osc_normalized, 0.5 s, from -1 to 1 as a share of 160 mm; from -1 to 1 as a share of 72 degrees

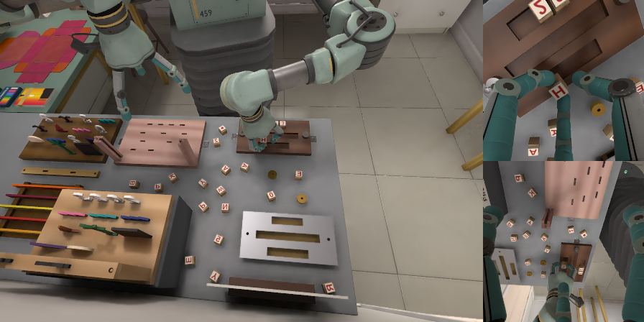R 380 -201 280, 0 0 -100, -77 64 0, 142, tips 0 -82 147, 71 41 147, -71 41 147. L 426 63 58, -7 27 -96, 31 92 23, 26, tips 0 21 147, 18 -10 146, -18 -10 147. Base. Camera 812 -42 640, -49 3 -87, 18 98 -7

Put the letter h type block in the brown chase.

[0.000, 0.000, 0.000, 0.000, 0.000, 0.000, -1.00, 0.000, 0.000, 0.000, 0.000, 0.000, 0.000, 0.000, 0.000, 0.000, -0.021, -0.007, -0.038, 0.005, 0.006, -0.007, 0.84, 0.000, 0.000, 0.000, -0.007, -0.004, 0.003, 0.000, 0.000, 0.000, 0.000, 0.000, 0.000]
